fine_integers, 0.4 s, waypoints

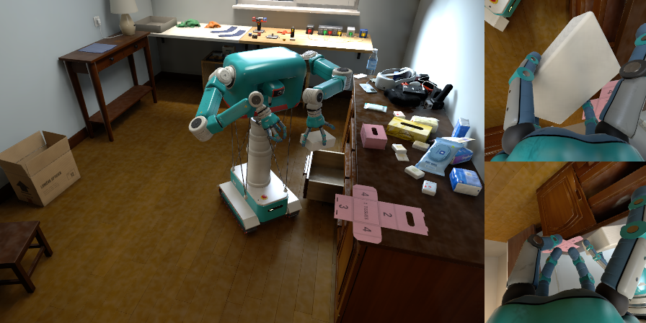R 462 -158 150, 49 36 -79, 35 75 56, 17, tips 0 -15 123, 96 0 108, 0 16 123, -17 0 123. L 521 9 138, 14 17 -98, -4 99 16, 126, tips 0 98 105, 55 0 129, 0 -79 120, -49 0 129. Base. Camera 1525 -884 924, -73 36 -58, 44 90 0
46210,-15786,15047,6953,25565,7090,1740,0,-1517,12305,9619,0,10781,0,1563,12347,-1653,0,12339,52138,890,13771,-371,29894,2520,12610,0,9848,10530,5475,0,12872,0,-7865,12016,-4919,0,12855,0,0,0

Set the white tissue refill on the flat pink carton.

46273,-15779,15021,6972,25589,7091,1702,0,-1450,12279,9810,0,10593,0,1496,12385,-1622,0,12326,52190,855,13747,-370,29905,2521,12610,0,9842,10536,4694,0,12956,0,-7878,12009,-4211,0,12919,-5335,0,0
